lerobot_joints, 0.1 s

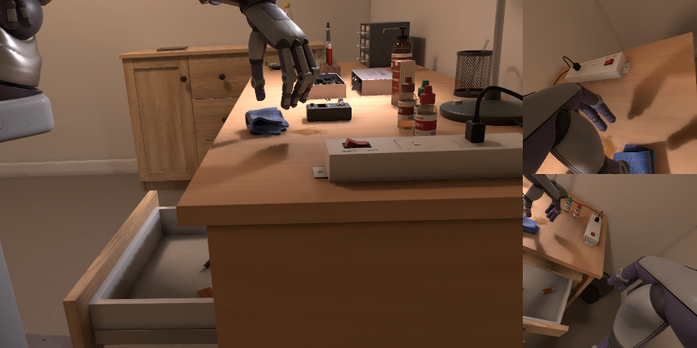R joints -44 37 108 -58 20 55, 477 137 960, 0 0 -100, 80 60 0, 106, tips 16 -12 136, 28 115 137, 6 116 138, -18 116 134. L joints 43 28 107 -126 -9 88, 494 542 819, -6 -2 -100, -99 -13 6, 56, tips 16 -14 137, 26 -89 138, 5 -85 138, -15 -86 134. Camera 1140 126 942, -81 48 -32, 52 85 -5
{"right_j1.pos": -44.2, "right_j2.pos": 37.2, "right_j3.pos": 108.0, "right_j4.pos": -58.0, "right_j5.pos": 19.7, "right_j6.pos": 54.7, "right_grip.pos": 100, "right_thumb_x.pos": 16.4, "right_thumb_y.pos": -12.1, "right_thumb_z.pos": 135.7, "right_index_x.pos": 28.4, "right_index_y.pos": 114.7, "right_index_z.pos": 137.3, "right_middle_x.pos": 5.5, "right_middle_y.pos": 115.8, "right_middle_z.pos": 137.9, "right_ring_x.pos": -17.6, "right_ring_y.pos": 115.8, "right_ring_z.pos": 133.9, "left_j1.pos": 43.1, "left_j2.pos": 28.3, "left_j3.pos": 106.6, "left_j4.pos": -126.0, "left_j5.pos": -8.8, "left_j6.pos": 87.6, "left_grip.pos": 53, "left_thumb_x.pos": 16.5, "left_thumb_y.pos": -14.4, "left_thumb_z.pos": 137.1, "left_index_x.pos": 25.9, "left_index_y.pos": -88.9, "left_index_z.pos": 138.4, "left_middle_x.pos": 5.5, "left_middle_y.pos": -84.9, "left_middle_z.pos": 138.0, "left_ring_x.pos": -14.9, "left_ring_y.pos": -86.1, "left_ring_z.pos": 133.7}

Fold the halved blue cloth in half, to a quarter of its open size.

{"right_j1.pos": -44.2, "right_j2.pos": 37.2, "right_j3.pos": 107.9, "right_j4.pos": -58.0, "right_j5.pos": 19.7, "right_j6.pos": 54.7, "right_grip.pos": 100, "right_thumb_x.pos": 16.4, "right_thumb_y.pos": -12.1, "right_thumb_z.pos": 135.7, "right_index_x.pos": 28.4, "right_index_y.pos": 114.7, "right_index_z.pos": 137.3, "right_middle_x.pos": 5.5, "right_middle_y.pos": 115.7, "right_middle_z.pos": 137.9, "right_ring_x.pos": -17.6, "right_ring_y.pos": 115.8, "right_ring_z.pos": 133.9, "left_j1.pos": 45.3, "left_j2.pos": 29.6, "left_j3.pos": 103.6, "left_j4.pos": -129.1, "left_j5.pos": -16.4, "left_j6.pos": 81.8, "left_grip.pos": 46, "left_thumb_x.pos": 16.5, "left_thumb_y.pos": -18.4, "left_thumb_z.pos": 137.1, "left_index_x.pos": 25.9, "left_index_y.pos": -83.9, "left_index_z.pos": 138.4, "left_middle_x.pos": 5.5, "left_middle_y.pos": -82.3, "left_middle_z.pos": 138.0, "left_ring_x.pos": -15.0, "left_ring_y.pos": -82.4, "left_ring_z.pos": 133.7}
